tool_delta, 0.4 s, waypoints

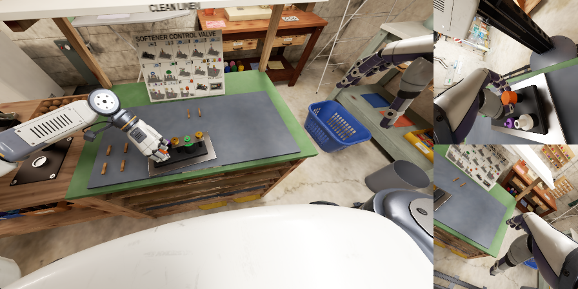R 294 193 231, 0 100 0, -19 0 98, 96, tips 15 -12 123, 21 106 124, 4 106 125, -13 107 122, -28 104 102. L -201 463 265, 27 94 22, -62 0 78, 24, tips 16 -26 124, 24 -65 125, 6 -65 125, -10 -40 61, -21 -39 55. Base. Head -11 57. Camera 1388, 0 84 54, 100 0 0

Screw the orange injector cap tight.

R500499500500500500500 L500502500536500597485t502470489i498514496m500513494r500499496l500499497 B500500500 E501500
